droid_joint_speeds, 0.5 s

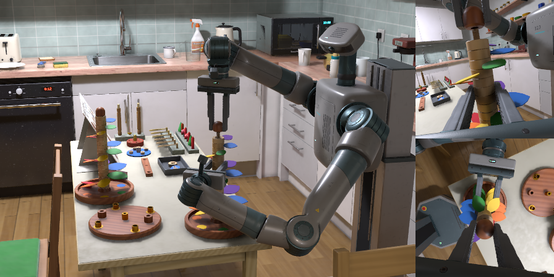R joints 116 2 -86 82 -65 98 -159, 531 104 353, 0 0 -100, 88 -47 0, 34. L joints 44 32 -30 88 138 -91 -68, 532 105 222, -46 -89 0, -89 46 0, 39. Torso joints 568. Base. Camera 867 1934 868, -16 -95 -29, -99 16 0

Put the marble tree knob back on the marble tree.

[0.05, 0.01, -0.13, 0.04, 0.06, -0.12, 0.83, 1.00, 0.00, 0.00, 0.00, 0.00, 0.00, 0.00, 0.00, 0.79, 0.001, 0.000, 0.000, 0.000]
